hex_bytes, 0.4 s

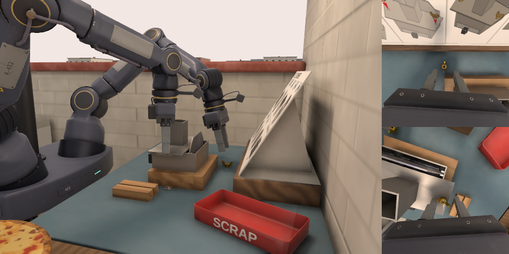R -67 200 736, 0 100 0, 10 0 -100, 44. L 109 242 894, 23 97 -9, -36 0 -93, 40. Camera 1154, 0 20 98, 100 -1 0

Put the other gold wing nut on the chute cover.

8087C680C8008008009968037FC804800800800A31
